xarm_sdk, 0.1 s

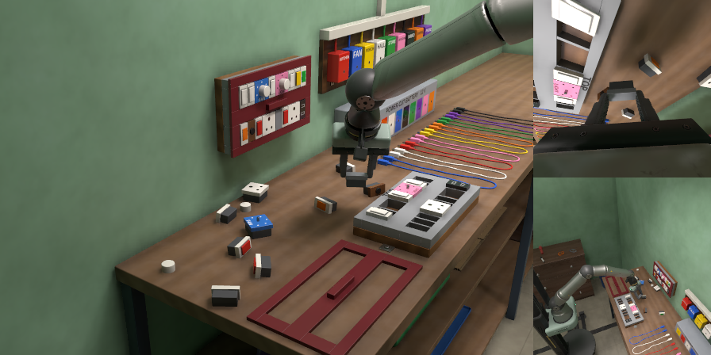R 698 -92 94, 24 -38 -90, 85 52 1, 44. Base. Camera 199 909 546, 55 -74 -39, -81 -59 -1
arm.set_servo_cartesian([697.5, -92.2, 93.6, 179.7, 26.5, 121.3])
arm.set_gripper_position(343)
base.move(0.0, 0.0, 0.0)

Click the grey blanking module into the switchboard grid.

arm.set_servo_cartesian([641.1, -110.6, 98.6, 180.2, 26.6, 110.5])
arm.set_gripper_position(267)
base.move(0.0, -0.2, 0.0)
